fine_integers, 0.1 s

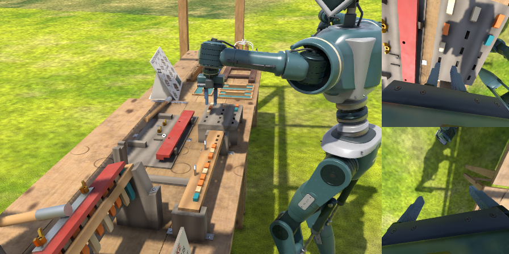R 266 -381 266, -1 0 -100, 64 77 -1, 110. L 500 178 159, 0 0 -100, -87 -49 0, 26. Base. Camera -401 1260 703, 62 -66 -43, -73 -68 -3
26644,-38078,26604,-10654,-29507,91,11000,49996,17837,15893,27116,-15812,-4,2605,0,0,0

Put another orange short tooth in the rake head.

26645,-38110,26588,-10653,-29499,73,11000,54362,13055,15193,27071,-15786,105,2605,-20,-6,0
